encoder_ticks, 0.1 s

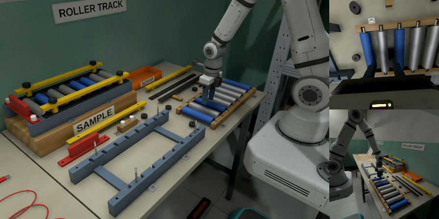R joints 2 23 133 0 24 -4, 440 -12 81, 1 0 -100, 4 -100 0, 43. Torso joints 540. Base. Camera -51 850 622, 55 -65 -52, -75 -66 2
2067,2306,3556,2045,2324,2006,43,540,0,0,2048

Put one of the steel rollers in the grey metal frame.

2067,2357,3559,2045,2270,2007,43,539,0,0,2048
